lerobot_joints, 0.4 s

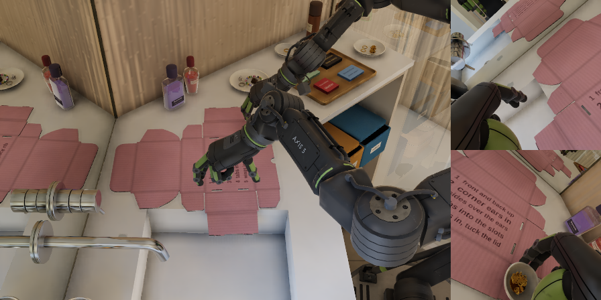R joints 80 45 -102 102 43 -54 67, 538 -169 897, 0 -1 -100, 99 15 0, 46, tips 15 16 125, 23 78 126, 6 76 125, -10 42 60, -22 41 54. L joints 82 35 -86 94 51 -76 71, 578 143 984, -4 -1 -100, -99 -14 4, 96, tips 15 12 123, 24 -105 124, 6 -106 125, -10 -40 66, -21 -39 60. Torso joints 468. Base. Camera 456 831 1715, 13 -72 -68, -98 -18 0
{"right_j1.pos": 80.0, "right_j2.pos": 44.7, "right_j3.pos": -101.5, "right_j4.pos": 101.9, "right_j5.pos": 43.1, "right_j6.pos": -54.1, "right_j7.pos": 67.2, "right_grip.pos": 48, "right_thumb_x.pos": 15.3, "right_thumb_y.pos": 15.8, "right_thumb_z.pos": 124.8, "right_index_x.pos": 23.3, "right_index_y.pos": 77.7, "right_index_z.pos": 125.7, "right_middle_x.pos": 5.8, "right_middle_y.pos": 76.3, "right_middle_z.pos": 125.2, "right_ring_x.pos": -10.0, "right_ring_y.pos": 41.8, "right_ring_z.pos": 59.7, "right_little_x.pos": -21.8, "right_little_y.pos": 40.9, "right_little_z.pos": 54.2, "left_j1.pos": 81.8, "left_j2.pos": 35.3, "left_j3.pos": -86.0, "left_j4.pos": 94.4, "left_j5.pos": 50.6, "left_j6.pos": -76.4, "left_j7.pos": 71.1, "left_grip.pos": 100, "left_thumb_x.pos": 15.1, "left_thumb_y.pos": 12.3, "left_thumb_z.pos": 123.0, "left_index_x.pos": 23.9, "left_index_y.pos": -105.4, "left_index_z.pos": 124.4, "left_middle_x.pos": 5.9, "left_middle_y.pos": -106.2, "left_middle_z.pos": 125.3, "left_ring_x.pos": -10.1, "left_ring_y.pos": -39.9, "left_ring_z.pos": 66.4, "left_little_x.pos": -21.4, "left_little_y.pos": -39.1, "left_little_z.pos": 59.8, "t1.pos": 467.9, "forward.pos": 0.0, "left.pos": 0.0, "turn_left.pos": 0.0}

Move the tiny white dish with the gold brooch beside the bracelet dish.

{"right_j1.pos": 81.0, "right_j2.pos": 46.2, "right_j3.pos": -101.1, "right_j4.pos": 85.8, "right_j5.pos": 55.9, "right_j6.pos": -43.3, "right_j7.pos": 48.6, "right_grip.pos": 32, "right_thumb_x.pos": 15.3, "right_thumb_y.pos": 20.9, "right_thumb_z.pos": 124.4, "right_index_x.pos": 23.0, "right_index_y.pos": 75.5, "right_index_z.pos": 125.6, "right_middle_x.pos": 5.9, "right_middle_y.pos": 73.3, "right_middle_z.pos": 124.5, "right_ring_x.pos": -10.2, "right_ring_y.pos": 41.9, "right_ring_z.pos": 58.9, "right_little_x.pos": -21.4, "right_little_y.pos": 40.9, "right_little_z.pos": 54.2, "left_j1.pos": 81.8, "left_j2.pos": 35.3, "left_j3.pos": -86.0, "left_j4.pos": 94.4, "left_j5.pos": 50.6, "left_j6.pos": -76.4, "left_j7.pos": 71.1, "left_grip.pos": 100, "left_thumb_x.pos": 15.0, "left_thumb_y.pos": 12.0, "left_thumb_z.pos": 123.1, "left_index_x.pos": 23.1, "left_index_y.pos": -105.7, "left_index_z.pos": 124.2, "left_middle_x.pos": 6.0, "left_middle_y.pos": -106.2, "left_middle_z.pos": 125.3, "left_ring_x.pos": -9.7, "left_ring_y.pos": -40.5, "left_ring_z.pos": 66.5, "left_little_x.pos": -21.5, "left_little_y.pos": -39.1, "left_little_z.pos": 59.9, "t1.pos": 468.1, "forward.pos": 0.0, "left.pos": -0.1, "turn_left.pos": 0.0}
